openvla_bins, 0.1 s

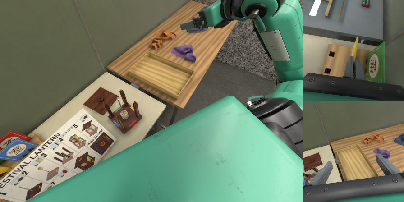R 160 -297 433, -40 -34 85, 79 -60 13, 110. L -797 334 543, -35 85 39, -82 -48 30, 3. Base. Camera 800, 0 -54 -84

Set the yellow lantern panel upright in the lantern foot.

128 128 128 128 128 128 255 129 122 119 128 129 129 0 128 128 128
